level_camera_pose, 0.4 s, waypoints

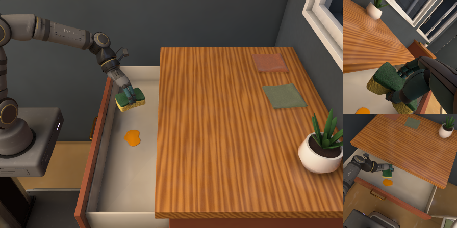R -146 697 780, 24 96 -14, 46 -24 -85, 38, tips 13 12 105, 18 63 106, 4 63 106. Camera 916, 0 71 71, 100 0 0
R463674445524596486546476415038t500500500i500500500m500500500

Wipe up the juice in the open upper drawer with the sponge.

R463677445523596484541476412023t500509499i500496500m500495499
